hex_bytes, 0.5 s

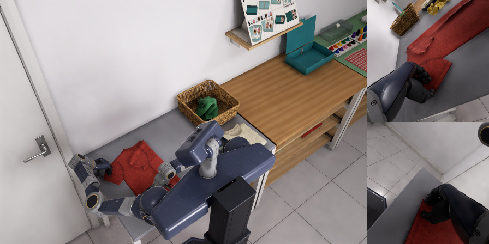R -162 1573 884, 0 100 0, -79 0 -62, 22, tips 15 29 125, 21 65 125, 4 65 126, -12 66 122, -28 68 109. L -431 1573 1082, 0 100 0, -76 0 -65, 21, tips 15 -28 124, 21 -65 125, 4 -65 125, -13 -66 122, -28 -68 109. Base. Camera 2389, 0 73 69, 100 0 0

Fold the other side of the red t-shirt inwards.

7FF7767F9800800800F9580088C7F280079F7FF80077C7F080077A80080077880180277F806800800800E887FF7BC80D7FF8567FF8018887FD8008988017FD886800800800800
